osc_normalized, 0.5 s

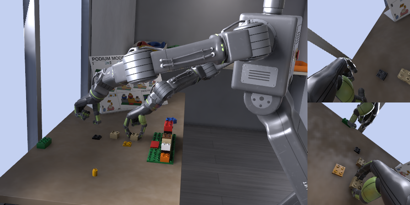R 490 25 762, -1 0 -100, 98 18 -1, 26, tips 15 27 124, 24 68 125, 6 68 125, -10 40 58, -21 40 53. L 627 158 824, 1 -1 -100, -98 20 -1, 28, tips 16 -17 107, 16 -77 108, 6 -43 74, -10 -41 66, -21 -39 60. Base. Camera -128 1256 1293, 39 -88 -27, -91 -42 6

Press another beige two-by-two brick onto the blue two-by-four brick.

[-0.088, -0.066, 0.516, 0.000, -0.001, 0.025, 0.76, 0.000, 0.000, 0.000, 0.000, 0.000, 0.000, 0.000, 0.000, 0.000, -0.005, 0.010, -0.011, -0.004, 0.011, -0.010, 0.000, 0.000, 0.000, 0.000, 0.000, 0.000, 0.41, 0.000, 0.000, 0.000, 0.000, 0.000, 0.000, 0.000, 0.000, 0.000, 0.000, 0.000, 0.000, 0.000, 0.000, 0.000, 0.000, 0.000, 0.000]
